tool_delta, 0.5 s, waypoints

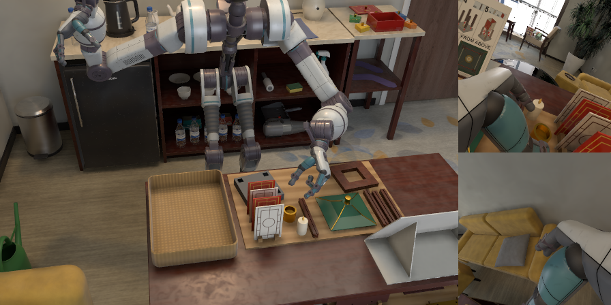R -557 759 1610, 45 58 -68, -89 29 -34, 119, tips 21 -14 152, 30 130 154, 6 130 155. L 276 1115 1250, -66 60 -45, -56 0 83, 40, tips 22 -16 153, 22 -99 155, 8 -54 93. Base. Camera 2015, 1 61 79, 100 -1 0

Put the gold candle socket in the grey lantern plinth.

R500500500t500500500 L498489557521499485499t500500500i500500500m500500500 B500500500
